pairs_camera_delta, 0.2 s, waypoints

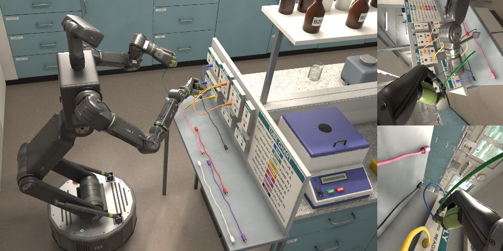R 82 -189 2149, 90 6 42, -29 -64 71, 0, tips 16 37 124, 16 56 125, 6 44 68, -10 41 60, -22 41 54. L -78 -315 2061, 52 11 85, -70 -51 49, 2, tips 14 -34 125, 17 -57 126, 6 -45 63, -10 -43 56, -22 -42 51. Base. Camera 1373, 7 -75 -66

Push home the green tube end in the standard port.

R: position x=+7 y=+0 z=+0 rotation rx=-0.1 ry=+0.3 rz=+0.0 thumb thumb_x=-1 thumb_y=+4 thumb_z=-1 index index_x=+0 index_y=-4 index_z=-1 middle middle_x=+0 middle_y=+0 middle_z=+0 ring ring_x=+0 ring_y=+0 ring_z=+0 little little_x=+0 little_y=+0 little_z=+0 | L: position x=+1 y=+0 z=+0 rotation rx=+0.0 ry=+0.0 rz=+0.0 grip=-2 thumb thumb_x=+2 thumb_y=-14 thumb_z=-4 index index_x=+2 index_y=+16 index_z=-6 middle middle_x=+0 middle_y=+0 middle_z=+0 ring ring_x=+0 ring_y=+1 ring_z=+0 little little_x=+0 little_y=+0 little_z=+0 | base forward=+0 left=+0 turn_left=+0.0
